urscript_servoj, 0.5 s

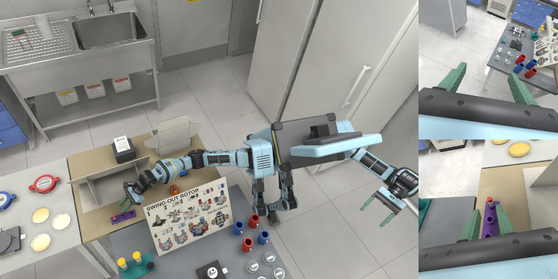R joints -18 52 86 68 -128 53 5, 110 -967 92, 30 -74 -61, -93 -38 0, 30. L joints 111 35 -35 106 -88 78 2, 532 90 374, 37 -79 -49, -91 -42 0, 81. Torso joints 341. Base. Camera 832 -751 1483, -60 19 -78, 25 97 5
servoj([-0.3168, 0.9045, 1.4966, 1.1847, -2.2264, 0.9210, 0.0808]) # right
rq_move(185) # right
servoj([1.9329, 0.6193, -0.6148, 1.8588, -1.5367, 1.3642, 0.0401]) # left
rq_move(67) # left
set_torso([0.341])
set_base([0.000, 0.000, 0.0000])

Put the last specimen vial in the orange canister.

servoj([-0.2902, 0.9854, 1.4636, 1.0414, -2.2203, 0.8662, 0.0589]) # right
set_base([0.000, 0.000, -0.0001])
